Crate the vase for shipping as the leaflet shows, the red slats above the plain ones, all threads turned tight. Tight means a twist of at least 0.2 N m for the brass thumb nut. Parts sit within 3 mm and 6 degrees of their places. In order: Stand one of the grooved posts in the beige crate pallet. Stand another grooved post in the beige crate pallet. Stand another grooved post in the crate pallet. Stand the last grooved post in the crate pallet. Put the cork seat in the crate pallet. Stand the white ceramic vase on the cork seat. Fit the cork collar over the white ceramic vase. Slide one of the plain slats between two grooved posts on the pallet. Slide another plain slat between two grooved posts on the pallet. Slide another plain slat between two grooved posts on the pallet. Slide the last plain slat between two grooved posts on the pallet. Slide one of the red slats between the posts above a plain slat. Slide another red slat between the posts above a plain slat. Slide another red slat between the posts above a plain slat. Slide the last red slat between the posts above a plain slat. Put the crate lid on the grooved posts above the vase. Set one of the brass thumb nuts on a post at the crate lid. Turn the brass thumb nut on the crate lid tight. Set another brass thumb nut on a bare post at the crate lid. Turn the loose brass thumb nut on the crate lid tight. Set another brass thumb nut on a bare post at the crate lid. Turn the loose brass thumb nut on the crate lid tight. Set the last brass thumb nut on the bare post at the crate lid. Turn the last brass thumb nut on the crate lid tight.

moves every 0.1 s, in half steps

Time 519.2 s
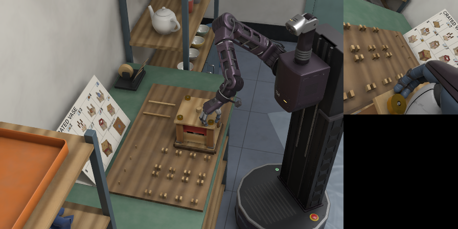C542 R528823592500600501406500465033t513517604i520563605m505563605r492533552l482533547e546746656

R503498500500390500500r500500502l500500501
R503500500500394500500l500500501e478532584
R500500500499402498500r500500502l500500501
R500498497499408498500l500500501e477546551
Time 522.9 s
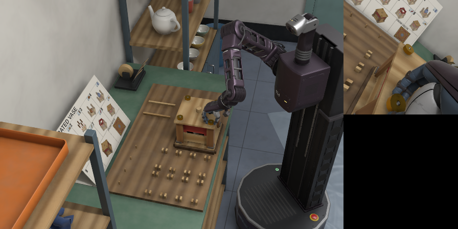C542 R528823592500600500411500545021t511522604i520556605m505556606r492534547l482534543e553744639

R502500499500476500500t501495500i500506500m500507500r500500501
R502500499500438500500t501494500m500506500r500500502l501499502e492488545
R503500500500406500500t500497500i500502500r499500504l501499504e466504580
R504498502500392500500l500500503e439534609
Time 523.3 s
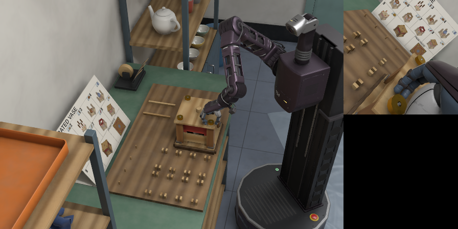C542 R529823591500600501400500498033t512516604i520562605m505562606r492534551l482533546e547746653

R501498502499390498500l500500502
R500500500499390498500r500500502l500500501
R502500499499392498500l501499502
R503500500500398500500r500500502l500500501e481532577
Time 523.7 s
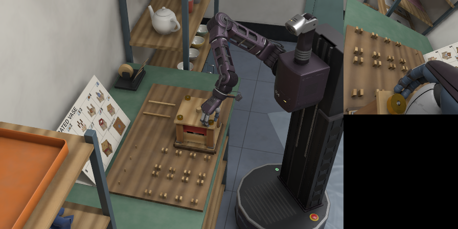C542 R529823592501600501424501435033t512517604i520562605m505562606r492534553l482533548e541752669

R500498500498406501500m501500500r500500502l500500502
R502500499499410498500e485534542
R500498497499414498500
R500498497499416498500
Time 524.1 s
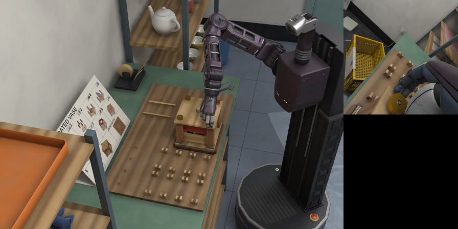C542 R529823592500600501479501402033t512517604i520562605m506562606r492534555l482533550e538760678

R500500500499410498500
R500502500499402498500
R502500499500396500500e475568457
R502500496500394500500t500505500i500495500m500495500
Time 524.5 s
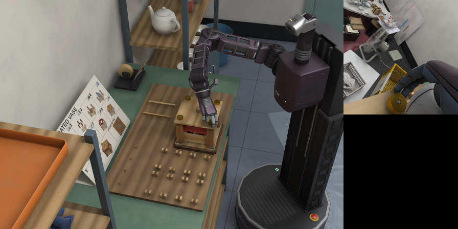C542 R528823592500600501545501411033t512517604i520562605m506562606r492534555l482533550e531777675

R502500496497418500500t500510500i500490500m500494500
R502500499500452500500t500505500i500495500m500494500
R503498500501480502500t500501500i500494500m500494500
Rt500502499i500497499m500498499e501496494
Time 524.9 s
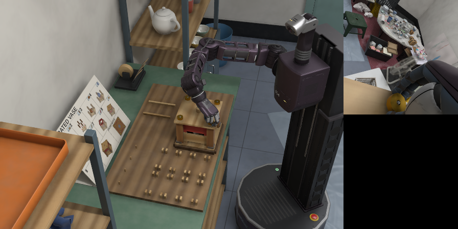C542 R528823592500600500577500436022t513522605i520556606m506556606r492534555l482533550e529782667

Rt501508498i499495498m499497498r500500499l500500499
Rt501513497i499494498m499496498r500500498l501500498
Rt500510498
R502498499500520500500r500500498l501501498
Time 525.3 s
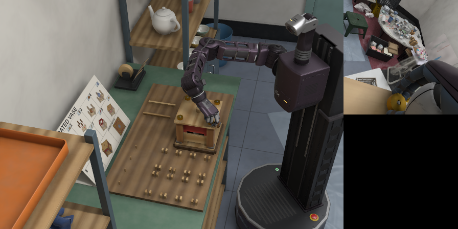C542 R528823592500600500577500436020t513523604i520555605m505556605r492534553l482533548e529781667

R502498499501562502500r500500498l501500498e507474549
R503498500500596503500r500500498l500500498
R503498500498610501500t501510497i499493498m500495498r500500498l500500498e524434562
R503498498497606500500t501512497i499492498m500493498r500500498l500500498e533412533
